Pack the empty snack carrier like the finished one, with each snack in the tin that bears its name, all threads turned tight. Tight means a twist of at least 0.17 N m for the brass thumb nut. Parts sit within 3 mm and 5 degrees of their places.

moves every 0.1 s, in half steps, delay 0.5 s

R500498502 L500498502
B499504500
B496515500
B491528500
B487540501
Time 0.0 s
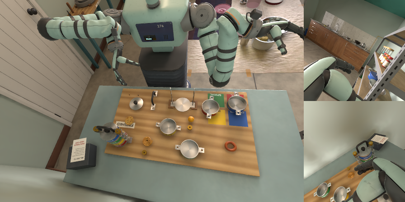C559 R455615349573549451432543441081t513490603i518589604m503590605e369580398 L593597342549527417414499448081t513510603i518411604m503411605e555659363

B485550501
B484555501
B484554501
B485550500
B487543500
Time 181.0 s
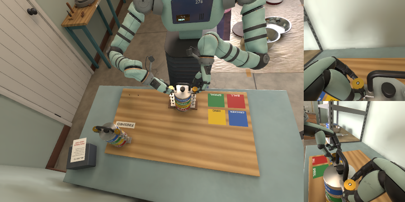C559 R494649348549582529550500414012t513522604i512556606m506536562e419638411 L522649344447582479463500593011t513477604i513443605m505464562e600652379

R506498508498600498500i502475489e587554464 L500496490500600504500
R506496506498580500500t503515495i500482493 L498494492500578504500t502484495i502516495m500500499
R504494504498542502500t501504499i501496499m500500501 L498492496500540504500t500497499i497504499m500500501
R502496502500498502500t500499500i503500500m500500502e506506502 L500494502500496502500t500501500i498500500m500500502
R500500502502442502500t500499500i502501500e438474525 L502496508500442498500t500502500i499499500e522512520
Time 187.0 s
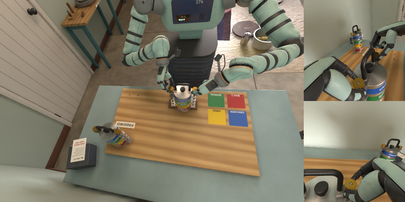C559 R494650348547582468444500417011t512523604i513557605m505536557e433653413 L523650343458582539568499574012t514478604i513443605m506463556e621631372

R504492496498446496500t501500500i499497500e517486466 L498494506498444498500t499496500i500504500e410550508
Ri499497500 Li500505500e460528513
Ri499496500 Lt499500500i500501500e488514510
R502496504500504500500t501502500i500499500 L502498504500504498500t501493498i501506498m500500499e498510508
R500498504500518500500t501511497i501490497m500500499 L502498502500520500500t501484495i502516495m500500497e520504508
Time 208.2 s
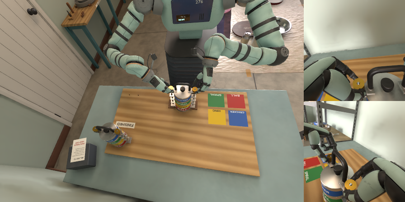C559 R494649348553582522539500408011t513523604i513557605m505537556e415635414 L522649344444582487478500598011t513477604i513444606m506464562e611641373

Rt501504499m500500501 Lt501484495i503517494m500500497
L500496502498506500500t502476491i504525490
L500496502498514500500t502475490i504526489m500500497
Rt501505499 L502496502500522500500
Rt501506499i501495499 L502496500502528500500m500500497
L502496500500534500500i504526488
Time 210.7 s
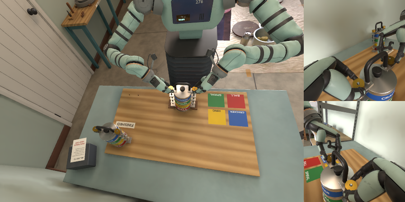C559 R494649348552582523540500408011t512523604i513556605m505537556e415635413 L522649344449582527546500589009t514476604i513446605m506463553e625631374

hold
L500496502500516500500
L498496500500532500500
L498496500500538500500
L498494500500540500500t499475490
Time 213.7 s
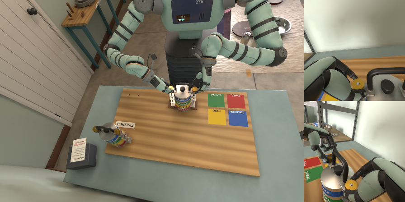C559 R494649348553582523540500408011t512523604i513556605m505537556e415635413 L522649344444582484471500596011t513478605i513444606m505464562e609641372

Lm500500497
Lt502481494i503518494
L502496502498508500500t503475491i505524490m500500497
L502496502498516500500t503474490i505525489
L502496500500524500500i505525489m500500497
L502496500500532500500
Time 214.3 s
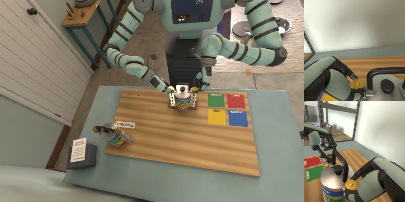C559 R494649348552582523541500409011t512523604i513556605m505537556e415635413 L522649344445582484471500596009t513477604i513446605m505464559e609641372

L502496500500538500500t502474489m500499498
L502496498500538500500
L502496500500524500500
L502496502500510500500
Rt501504499i500497499 Lt498474490
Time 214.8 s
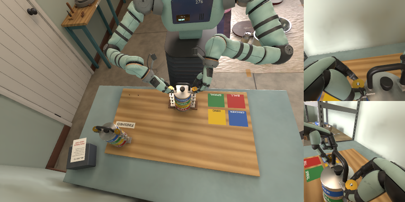C559 R494649348552582523541500409011t512523604i513556605m505537556e415635413 L522649344443582491485500599008t514476604i513447605m506464554e613638372

L500494504
hold
Rt500506499i500495499 L500496502500510502500t497475490
Rt500507499 L500496502500520502500t497477490i504523490
Ri501494499m500500499 L500496502500524500500t496477491i504522491
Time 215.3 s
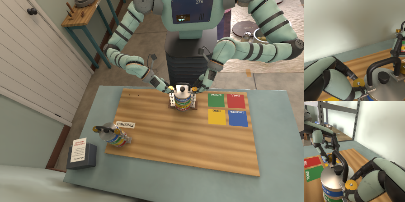C559 R494649348552582523541500409011t512523604i513556605m505537556e415635413 L522649344443582504507501600009t517476604i513447605m506463553e621634373

Rm500500498 L500496500500524500500t497478491
Ri501496499 L500496500500516500500t497476490i502524489
Rt500504499i500497500m500501500 Lt498475490i503525489
Ri500498500m500500501 Lt498474489
Rm500500502
L502496502500504500500t498475490i505525489m500499500
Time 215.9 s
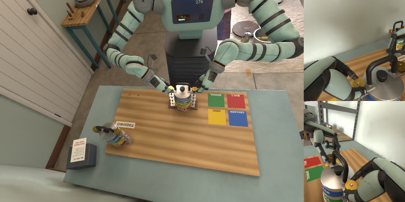C559 R494649348552582523541500409011t512523604i513556605m505537556e415635413 L522649344444582510519501598009t516476604i515446605m506463553e623632374

R502498502t500503499 L502496502500516500500
Rt500502499i500498499m500500502 L502496500500528500500
L502496500502536500500t498476491i505524490
Rt500502500i500499500m500500502 L500496500500538500500
Rt500505499i501497499 L500496500500524500500
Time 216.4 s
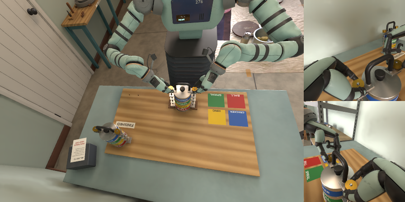C559 R494649348552582523541500409011t513523604i513556606m505537556e415635413 L522649344444582514526501597009t515476604i513447605m506463553e624631374

Rt500507499i501494499m500500499 L502496502500510500500
Rm500500498 Lt496477491i504523491
Ri500495499
Ri500496499m500500498
Rt500504499i500497499m500500499 L500496502500506500500
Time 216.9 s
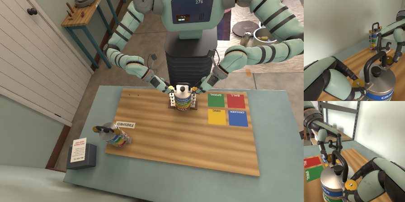C559 R494649348552582523541500409012t513522604i513556605m505537558e415635413 L522649344450582528549500587009t515476605i513447605m506462553e626627373

L498496502500510500500
Rm500500501 L498496502500514500500
L500496502500514500500
Rt499504499i500495499 L504496500500508500500
Rt500506498i501492498 Lt499480492i499520491
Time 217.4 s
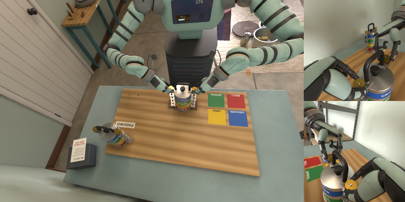C559 R494649348552582523541500409011t513523604i513556605m506537556e415635413 L522649343451582530552500585009t515476605i516446606m506462553e626627373

Rt499508498i501489498m500500498 Lt500481493i499519492
Rt499509498i501488497 Lt500482493i500518492
Rt500511497i502485496m500500498 Lt501483494
Rt500509497i502486496m500501498 Lt502486495i503516494
Rt499507498i501488497 Lt500494498i500507498
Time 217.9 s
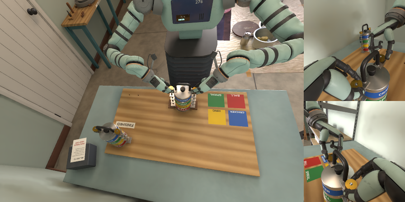C559 R494649349552582523541500409011t513524604i513558605m506537557e415635413 L522649344454582534560500580007t512474604i517448605m506462553e625626372

Rt499506498i501490497m500501498 Lt499500500i499500500
L506498500500498500500t499501500i499499500
L506500500500494500500t499501500i499499500
Rt499508498i501489497 L506500502500470498500t499502500i499499500
Rt500511497i501486497 L506500506500440498500t500504500i500497500
Rt500509498i501490498 L502500510500422500500t501506500i500495499m500501504
Rt500505499i501495499 L500496510500418500500i500495499m500500505
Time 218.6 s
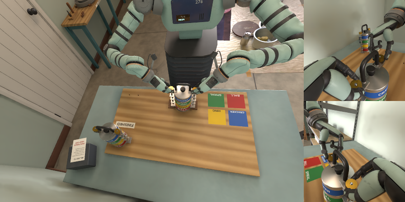C559 R494649348552582523541500409010t513525604i513557605m506538553e415635413 L522649344454582535560500580009t512475604i514446606m506462553e625626372

Rt500503499i501496499m500499501 L498496508500416500500t501503500m500500505e432548487
Ri500497499m500499503 L496496508498420500500i500499500m500500505e408562490
L498494508498446500500i500501500e426556501
Rm500500503 Lt500498500i500501500m500501504e462534509
Ri501495499 Lt501495500i500506500
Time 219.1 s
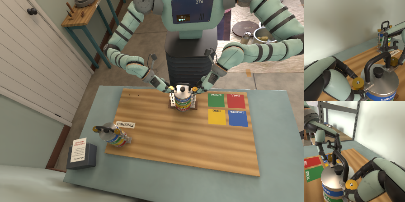C559 R494649348552582523541500409010t513524604i513555605m506538552e415635413 L522650344445582515525499597015t511480604i513441606m506462554e625629373

Rt500507499i501492498 L502498502498502498500t500491500i500510500
Rt500505499i501493499m500500499 L500498502t500496500i500507500
Rt500506499 L500498502500502500500t500497500i500502500
R500496502500498500500t500505499i501495499 Lt501497499i501504499m500500499
Rt499504499i500496499 L500498502500500500500t501491497i502510497m500500497
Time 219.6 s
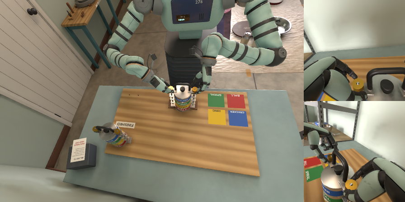C559 R494649348552582523541500409011t513524604i513557605m506537555e415635413 L522649344445582483471499596019t512482604i513439605m506463561e609642373

Rt500503499m500500501 Lt501485496i502516495
Lm500500497
Lt501485496i502515495m500500497
Rm500500501
Lt501484495i503517495m500500497
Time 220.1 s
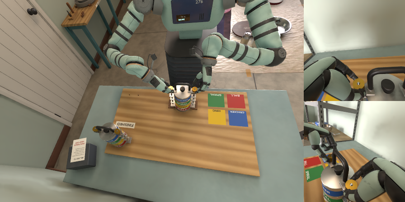C559 R494649348552582524541500409010t513524604i513556606m506537555e415635413 L522649344445582484472500596011t513477604i513444605m506463562e609642373

L500496502500506500500t502476491i504524490
L500496502500514500500t502475490m500500497
L500498502500524500500t502474490i503526489
L500496500500532500500i502526488m500500498
Rt500506499 L500496500500536500500t500475490m500499498
Rt500505499i500498499 L500496500500540500500
L500496502500530502500
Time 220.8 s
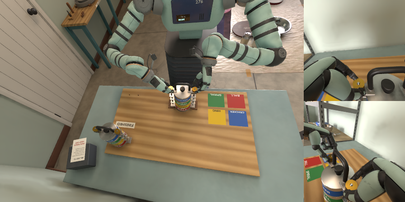C559 R494649348552582524541500409011t512523604i513556605m506537556e415635413 L522649344445582485473500596009t513476604i514446605m506463556e609641373

L500496502500512502500
Rt501507499i501496500
Rt501510498i501493499m500500499 L500496504
Rt501513497i501490498m500500498
Rt501511497i501492497 L500496502500508500500t497474489i505525489
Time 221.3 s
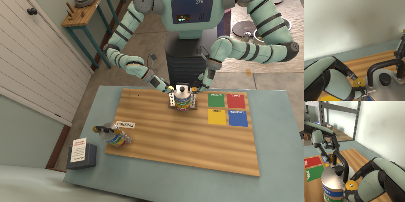C559 R494649348552582524541500409011t512523604i513555605m506537557e415635413 L522649344443582501503500600009t517476605i513446605m506462553e619636373

Rt501508498i501494498m500500498 L500496502500516500500
Rt501507499i501496499m500501498 L500496502500520500500
Rt501506499i501497500 L500496502502524500500
Rm499500500 L500496502502520502500t496474489
Rt500505499i500498500m500499501
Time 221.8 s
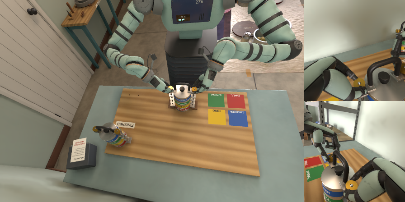C559 R494649348552582524541500409010t512523604i513554605m506537555e415635413 L522649344443582504508501600009t517476605i513446605m506462553e620635374

Rt500504499i499499499m500499502
Rt500503499i499500499m500500503
Rt500502500m500500503 Lt495474489
Rt500503499m500500503 L500496504500510500500
Rt501508498i501496499 L500496502500522498500
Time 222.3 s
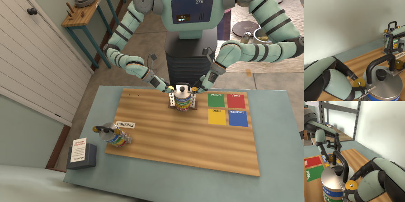C559 R494649348552582524541500409011t513523605i514555605m505538553e415635413 L522649344444582514524500597009t517476605i513446605m506462553e624633374

R500498502t501510498i501494499m500500499 L500496500500530498500
Rt501510498i501493499m500500498 L500496500500534500500t494474489i505526489
Rt501512497i501491498 L500496502500526502500
Rm500500498
Rt500510497i501493498m500500498
Rt500509498i501495499
